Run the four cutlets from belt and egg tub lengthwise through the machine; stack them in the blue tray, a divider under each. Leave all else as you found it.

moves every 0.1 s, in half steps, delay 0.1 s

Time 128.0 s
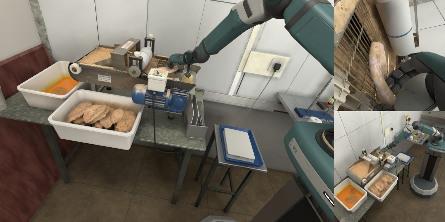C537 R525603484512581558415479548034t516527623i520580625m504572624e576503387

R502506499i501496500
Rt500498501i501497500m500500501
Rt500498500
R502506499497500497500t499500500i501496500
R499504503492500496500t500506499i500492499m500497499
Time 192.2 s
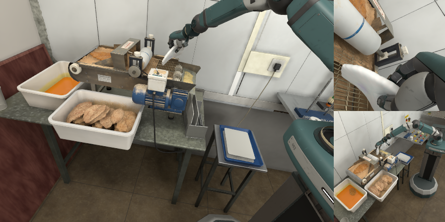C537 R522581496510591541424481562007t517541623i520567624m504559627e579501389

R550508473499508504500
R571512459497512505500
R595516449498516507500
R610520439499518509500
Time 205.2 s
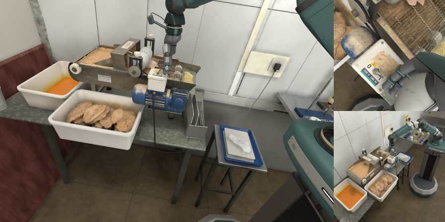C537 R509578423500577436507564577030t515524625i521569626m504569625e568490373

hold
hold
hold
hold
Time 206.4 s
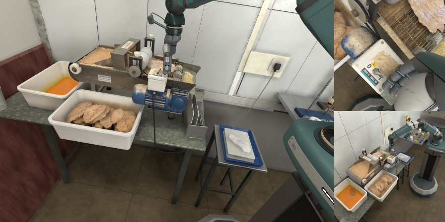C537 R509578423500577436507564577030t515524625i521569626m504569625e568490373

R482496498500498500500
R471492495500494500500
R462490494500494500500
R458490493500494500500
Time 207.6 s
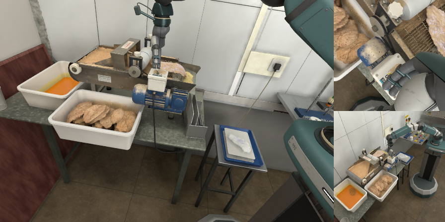C537 R498571421504577436502564577030t515524625i521570625m504569625e562496372

R503500501
hold
hold
R500500500
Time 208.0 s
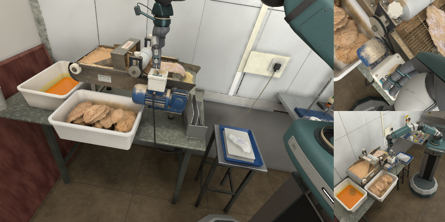C537 R498572422504577436502564577030t515524625i521570626m504569625e562496372

hold
hold
R500488500t500506500i500495500m500495500
R501476497500498500500
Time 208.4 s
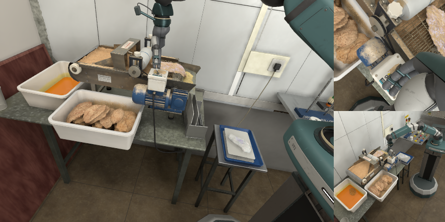C537 R498571422504577436502564577030t515524625i521569626m504569625e562496372

R511462494503494503500t500506500i500494500m500494500
R529456492506488506500t500505500i500494500m500494500
R559466488511478513500t500502500i500497500m500498500
R587480483518470515500t501505499i500497499m500498499
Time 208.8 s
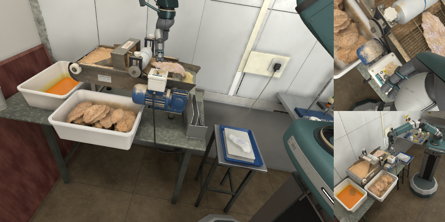C537 R502564421505579439494561579015t515532625i521562626m504561626e566490370

R608490482520468516500t500501500i500499500m500499500
R619496483522470514500t500505498i500496499m500497499
R624504486520476508500t501509497i500493498m500496499
R626508487518480504500t500499500i501500500m501500500
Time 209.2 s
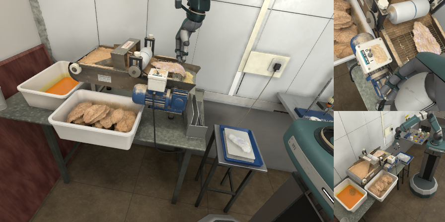C537 R526562418508589454470546584008t515536624i521559625m504559625e584470358

R623510490518482502500t500501500i500499500m501500500
R618510492517484501500t500504499i499498499m500499499
R601508493515488499500t501508498i499495498m500497499
R583506495512492498500t500496502i500503501m500501501
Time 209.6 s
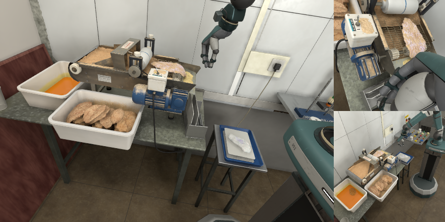C537 R551564416511594468459533585002t516540622i521555624m504558624e599461346

R556504498508494497500t499493502
R534504501504496499500
R518502502
hold
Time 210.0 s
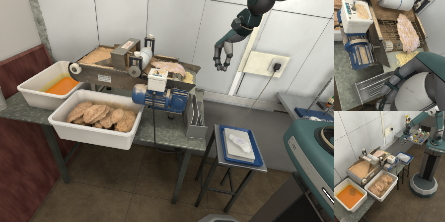C537 R562565415513596474456529585009t515535624i521559625m504559625e605459340

R502500499500500500500
hold
hold
Rt500495502i500507502m500497497
Rt500482503i499522503m500487485
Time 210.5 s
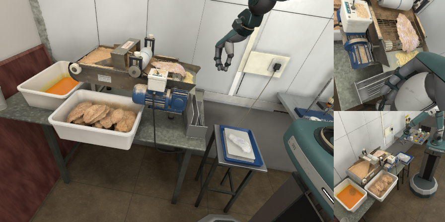C537 R562565415513596474456529585010t515535624i521559625m504559625e605459340

Rt500468502i497534502m501483467
Rt501463499i496534498m502488458
Rt501473497i495525495m501498466
Rt500483496
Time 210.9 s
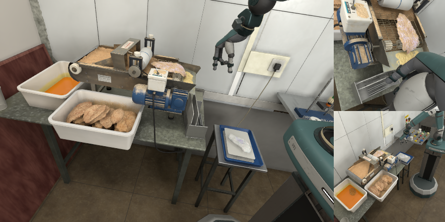C537 R562565415513596474456529585047t515505627i518593628m506542592e605459340

hold
hold
Rt500498499
R500502500502498499500t500515501i500487501
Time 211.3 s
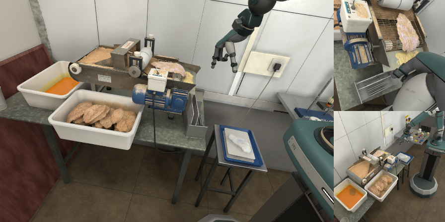C537 R562565415513596474456529585070t515489623i515604624m506544575e605459340

R500508500504492499500t500516501
R499518498510486499500t500515501i500487500
R497532499517478501500t500512500i500490500
R497544497525468500500t500513500i500488500
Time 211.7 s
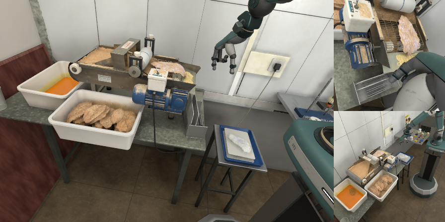C537 R562568415515596478451526583049t515504624i515590625m506544575e605459340

R496556495533460497500t500513500i500488500
R496564493539456495500t500511500i500489500
R496566493542456494500t500509500i500488500
R496568493544458492500t500508500i500488500
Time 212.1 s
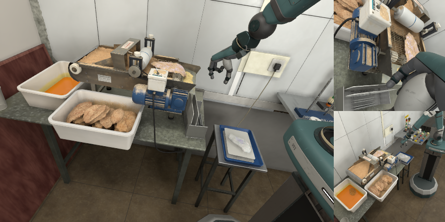C537 R562579415520598506430510570027t515518625i515576626m506544575e603460342

R494570494545458489500t500509500i500487500
R494572494547460488500t500510500i500494500
R494574496547464488500t500506500i500494500
R495578497548466486500t500503499i501494499m500500499
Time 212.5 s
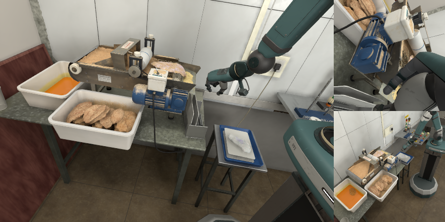C537 R561594416519588544411496546010t515529625i515563626m506544574e595465355

R496582499552468485500t500503500i500497500m501500500
R494588502554472486500t500505499i501495499m500500499
R493598504554474486500t500502500i500501500m500500501
R492606507554478486500
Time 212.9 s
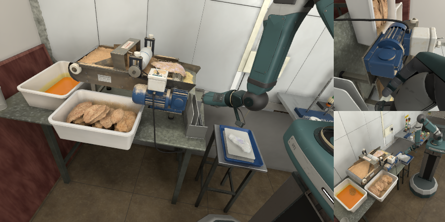C537 R560611417513563577402494521003t515533624i516558625m506544574e578488378

R491610510551484487500
R492604509543488490500
R493588511534494495500m500500499
R492564509522496497500
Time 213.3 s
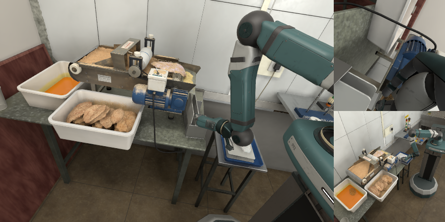C537 R558633419507530595400499507002t515534624i516559625m506544575e567529393

R496542506514498497500
R497522503508498499500
hold
hold
